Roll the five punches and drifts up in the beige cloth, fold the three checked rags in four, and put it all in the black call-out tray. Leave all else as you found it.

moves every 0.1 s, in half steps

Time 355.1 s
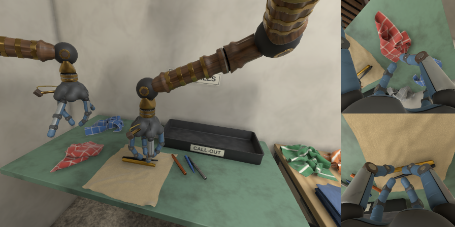C522 R481610397500600500468500595032t500473679i526502679m500525679r474502679e570492368 L400585415500600500400501508018t500519679i646500658m500481679r357500660e312500360

R550490503500534498500i500499500r500499500
R548494503500532500500
R548496503500532500500
R550498503500532500500t500501500i499499500m500499500r501499500e531502478
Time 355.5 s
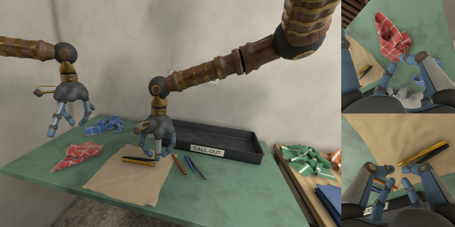C522 R491608398500600500493500600033t500474679i526501679m500526679r473501679e579493362 L400585415500600500400501508018t500519679i646500658m500481679r357500660e312500360

R552498503500530500500e531498478
R554500503500528500500e531502476
R554502503500530500500e532506474
R554504503500532500500e530508472
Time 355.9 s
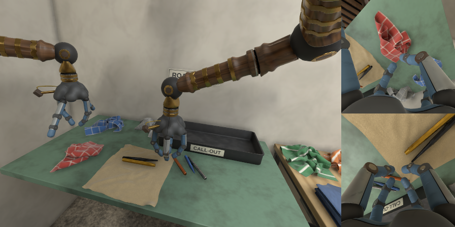C522 R503609399499600500517500599031t500475679i526500679m500525679r474500679e587493356 L400585415500600500400501508018t500519679i646500658m500481679r357500660e312500360

R554506505500532498500e528510472
R548508503500528498500e521512475
R534508502500520500500e515508483
R520504501502514500500
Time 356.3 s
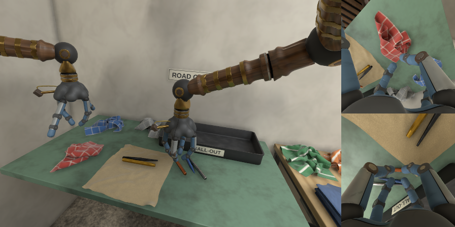C522 R513610401500600500537500593031t500475679i525500679m500525679r474500679e592495350 L400585415500600500400500508018t500519679i646500658m500481679r357500660e312500360

R510502499
hold
hold
R502504498
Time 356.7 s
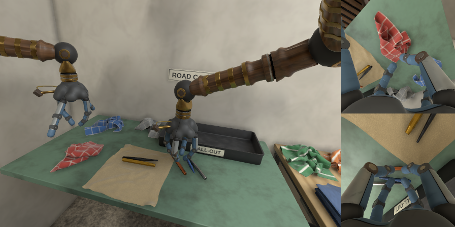C522 R514611401500600500539500592031t500475679i525500679m500525679r474500679e593495349 L400585415500600500400501508018t500519679i646500658m500481679r357500660e312500360

R502510498500498500500
R502520498
R502526498
R500528498
